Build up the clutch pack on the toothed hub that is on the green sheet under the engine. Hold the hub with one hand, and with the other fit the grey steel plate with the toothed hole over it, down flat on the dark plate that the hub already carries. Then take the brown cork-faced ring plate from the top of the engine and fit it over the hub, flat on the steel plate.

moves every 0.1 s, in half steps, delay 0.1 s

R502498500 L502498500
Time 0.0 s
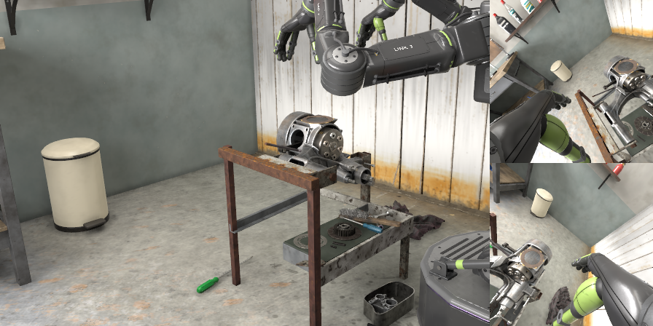C519 R601564718501600500438501578096t515488623i521606624m504606625r487607622l472604602e683552706 L537558634501600500562499422096t515512623i521394624m504394625r487393622l472396602e551552552

R502502500 L502502500
R502512498e500516500 L502512500e500516500
R502528498e500532500 L502528498e500532500
R502542500e500544500 L502542498e500544500
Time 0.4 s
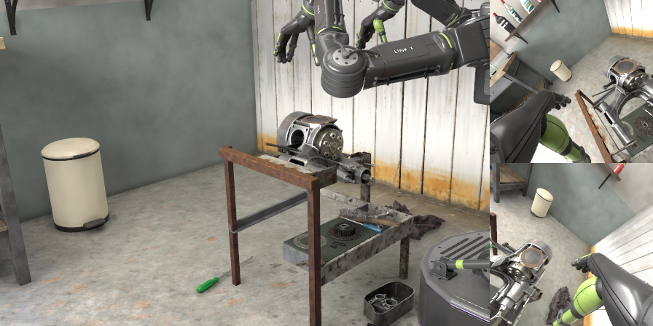C519 R601567718501600500438501578096t515488623i521606624m504606625r487607622l472604602e683553706 L537561634501600500562499422096t515512623i521394624m504394625r487393622l472396602e551553552

R502550500e502550500 L502550500e500548496
R502552500e502552500 L504552500e500550496
R502548500e500550500 L504546500e500548498
R502544500e500548500 L502542500e500546500
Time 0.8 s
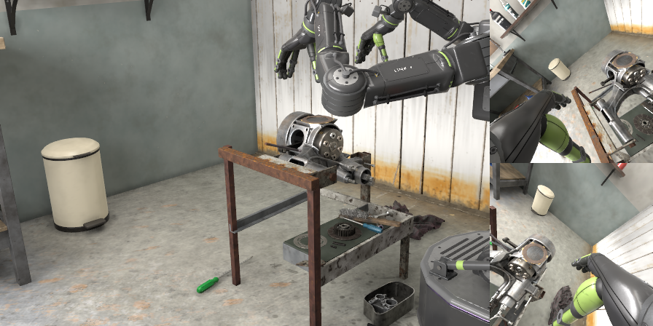C519 R601579718501600500438501578096t515488623i521606624m504606625r487607622l472604602e683566706 L537573634501600500562499422096t515512623i521394624m504394625r487393622l472396602e551566551

R502544498e500548500 L502544500e500546500
R502544498e500546500 L502544498e500548500
R502542500e500544500 L502540498e500546502
R502538500e500542500 L502536500e500544504
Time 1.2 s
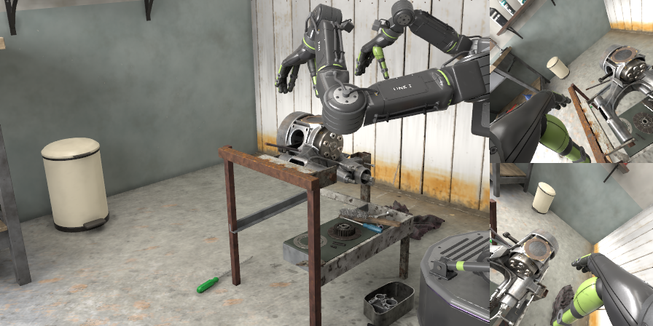C519 R601589718501600500438501578096t515488623i521606624m504606625r487607622l472604602e683576706 L537583634501600500562499422096t515512623i521394624m504394625r487393622l472396602e551576551

R502528500e498534500 L502526500e499538506
R502512500e496520500 L502512500e499522506
Re498506500
hold
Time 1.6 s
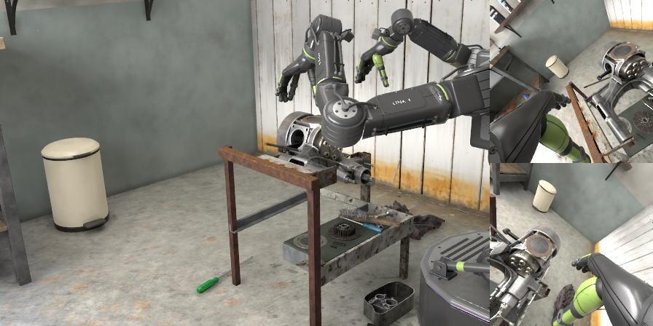C519 R601593718501600500438501578096t515488623i521606624m504606625r487607622l472604602e683581706 L537587634501600500562499422096t515512623i521394624m504394625r487393622l472396602e551581552

hold
hold
Lm500503500
Li498500500m500520498r500513502l500503502
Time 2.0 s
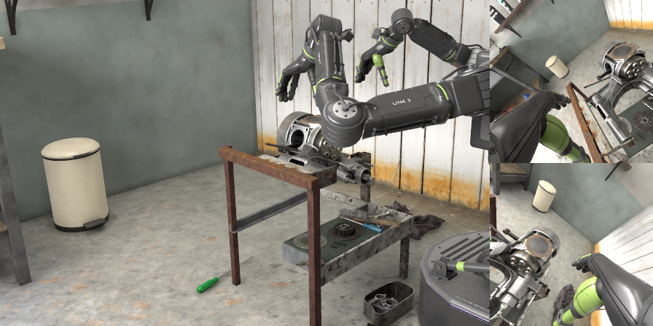C519 R601593718501600500438501578096t515488623i521606624m504606625r487607622l472604602e683581706 L537587634501600500562499422096t515512623i521394624m504394625r487393622l472396602e551581553

Li496500500m500547483r500546492l502524507
Li495500500m502555459r502561468l506556494
Lm502538454r503549450l507561465
Li498500500m502515468r502520455l504537454
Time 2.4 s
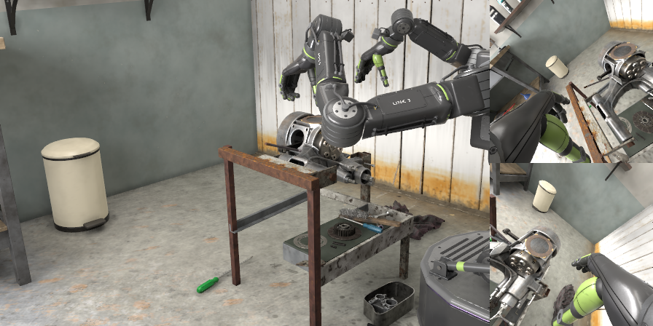C519 R601593718501600500438501578096t515488623i521606624m504606625r487607622l472604602e683581706 L537587634501600500562499422075t515512623i517395624m505450596r488450602l476440605e551581552

Lr501504476l501509465
Lm500501496l500499488
Lr500500498l501501497
Rt509505502i500504498m500501500 Lr500500499l501500498
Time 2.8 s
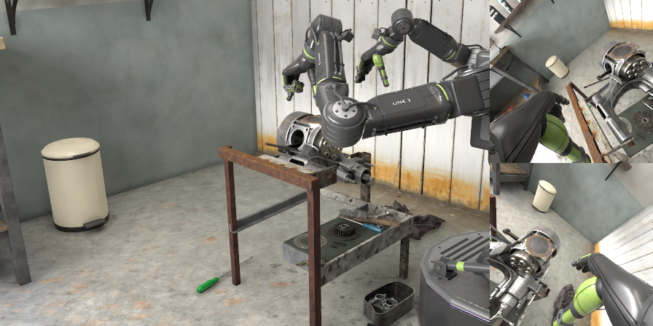C519 R601593718501600500438501578096t515488623i521606624m504606625r487607622l472604602e683581706 L537587634501600500562499422072t515512623i515395624m506457575r490460567l478462562e551581552

Rt540529500i501512494m500511498r500505499l500501499
Rt558560485i504528483m500526493r498515494l497504497 Ll500499498
Rt547584465i505535474m500534486r497523488l493512491
Rt505587453i505528476m501528485r496526484l490518485
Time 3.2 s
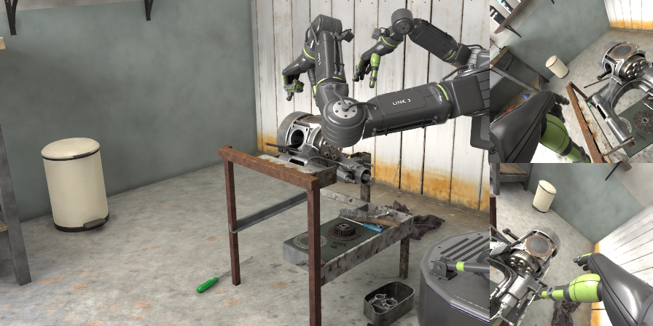C519 R601593718501600500438501578081t566528618i523623616m504626621r486617618l471605602e683581706 L537587634501600500562499422072t515512623i515394624m506457574r490460567l479461560e551581552

Rt482559465i502513487m501516488r497517488l491516485
Rt483526484i501505494m500509492r498514488l494510489
Rt489507497i501500500m500501499r499507493l498502496
Rt496495508i502496504m500472516r500489508l499499501
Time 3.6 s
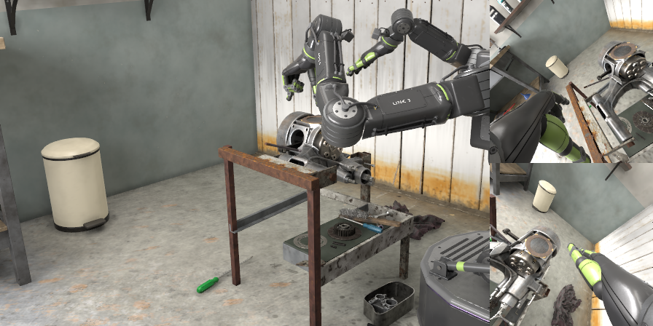C519 R601593718501600500438501578029t561601576i526640602m504649606r483643600l460623586e683581706 L537587634501600500562499422072t515512623i515394624m506457574r490460567l479461560e551581552

Rt489489514i503485512m500415511r504436520l504469518
Rt483482516i502476516m501397468r507400489l513427508
Rt478485511i502483511m501429441r506416447l517420473
Rt484490504i501491505m501476450r504460444l509449453
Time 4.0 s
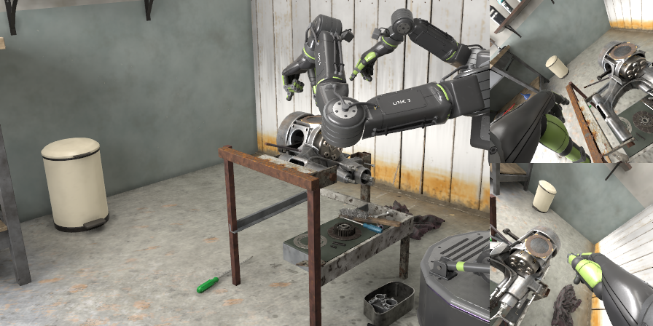C519 R601593718501600500438501578000t545587592i529617619m505548600r488556608l472567602e683581706 L537587634501600500562499422072t515512623i515394624m506457574r490460567l479461560e551581552

Rt491494501i500498500l506486465
Rt497497500i500499500m500500494l503500488
Rt499497501i500499500r500501495l502501495 Lt500498501i500502501
R511510495500498502500l501501496 L509506505500494500500t500488501i500511501
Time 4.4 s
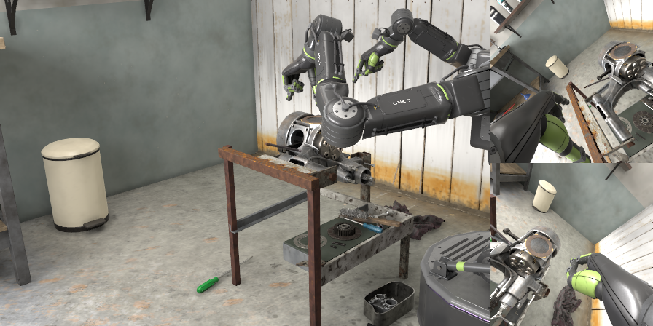C519 R601593718501600500438501578000t533579594i529608623m505540564r490537562l478536558e683581706 L537587634501600500562499422072t515512623i515395624m506457574r490460567l479461560e551581552

R522526489500496502500i500503498l500501497 L522520515500488500500i500512501
R539548481500494504500 L539538527500480502500t500487501i500512498
R550568472499490506500i500504498 L552552537500470502500i500512489
R558582469499488506500 L559562542500464500500t500497498i500514483
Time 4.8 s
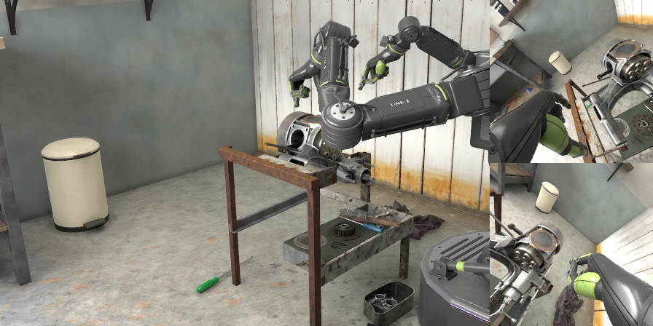C519 R607601715499600500435499576000t533578595i528607624m505540564r490537559l478537555e688586708 L542593638501600500571499429050t515498625i515410624m506457574r490460567l479461560e550583555

R559584467499488506500 L563566544500464500500t500494493i501511486e503526561
R555586464499488506500 L563566544500464502500t500490485i501510493e502510563
R551590462499486506500 L565564546500462502500t500490483i501508498e502498569
R547592462499486508500 L565568546500462500500t501490488e503490573
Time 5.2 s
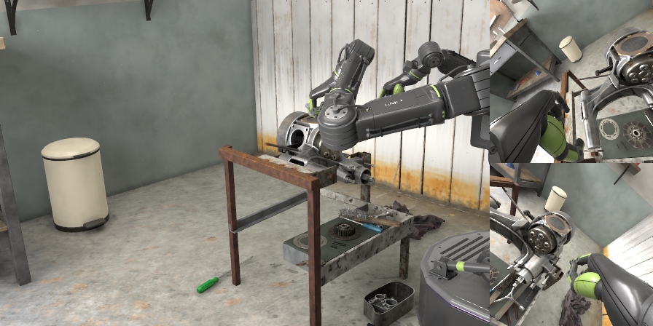C519 R618619708494600500428496570000t533578595i528606624m505540564r490537559l478537555e705600707 L555608647500600500587500451032t516488615i516426608m506457574r490460567l479461560e551588568

R541594461499486508500 L561570544502462500500t501490495e510490580
R533596460499486506500 L555576541502464500500t500498500i501504499r500499499e514492578
R528598457501486506500 L550584538500466500500t500503500i500501500e519494577
R522598456501486508500 L540590533500470502500t500498499e520498567
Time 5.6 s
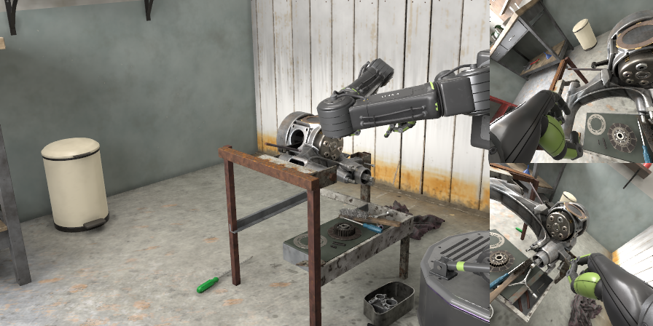C519 R626640699489599499422492562000t533578595i528606624m505540564r490537559l478537555e722611702 L568624656500600500597500476021t516480607i517432607m506457574r490460566l479461560e552586584

R516598456499486508500 L529596526502476502500e521498557
R509598457499486508500 L514600518502480502500e517504540
R505600456499486508500 L501602510502484502500t500498500i500502500e517524526
R503598458501488506500 L494604503500490502500t501492498i502509497m500500498r500500498l500499498e517544512
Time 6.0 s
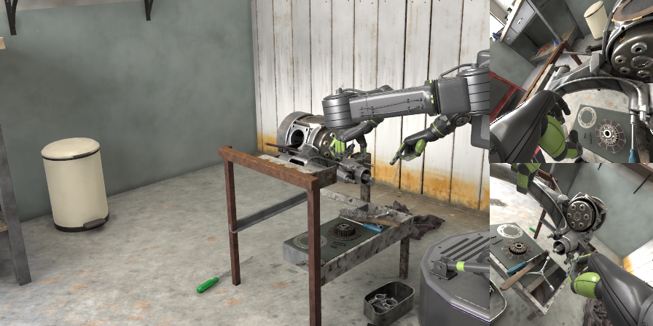C519 R629662690484599497416488553000t533578595i528606624m505540564r490537559l478537555e732619695 L573645662498600500600502494019t516477606i517431607m506457574r490459566l479461560e557586597

R503592460501488506500 L488606501500494502500t501499500i500499500m500499500r500500501l501500500e516550504
R502572468499490506500 L480602498502496502500m500500501r500500501l500500501e514548498
R503550476500494504500 L475600493502496502500l500500501e515546494
R501524488 L471592488e514548486
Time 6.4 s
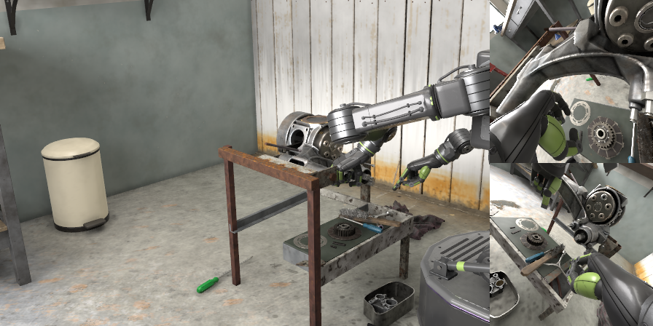C519 R630680682480598495413484546000t533578595i528606624m505540564r490537559l478537555e735626687 L569668661497600500600503499016t517475606i517431607m506457574r490460566l479461560e560596599

L467580486
L464572483500504500500
R500498500500498500500 L460564481
R500498500 L456562478500506500500
